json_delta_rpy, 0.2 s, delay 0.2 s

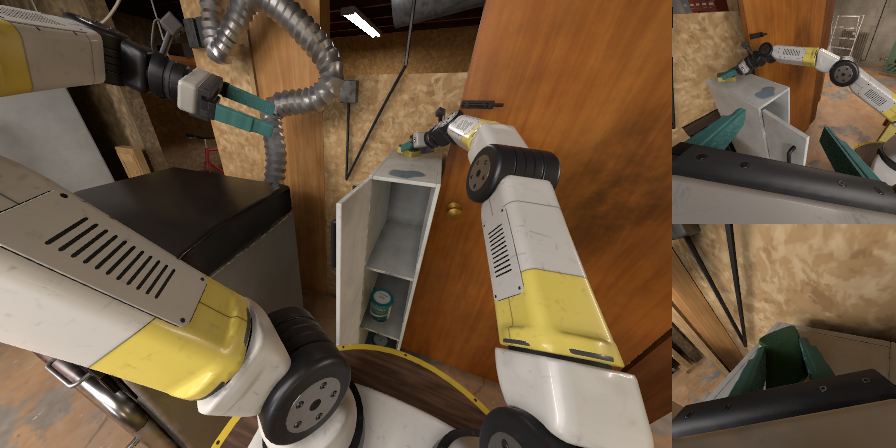R 948 125 1227, 74 54 -41, 59 -81 0, 46. L 365 363 1379, 57 -72 -38, -82 -53 -23, 110. Camera -53 36 1426, 80 33 -51, 38 -92 0

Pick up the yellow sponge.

{"right": {"position": {"x": -34.2, "y": -7.7, "z": 4.9}, "rotation": {"roll": 0.6, "pitch": -1.3, "yaw": -2.2}, "grip": 0.41}, "left": {"position": {"x": -0.4, "y": 0.1, "z": 0.1}}}
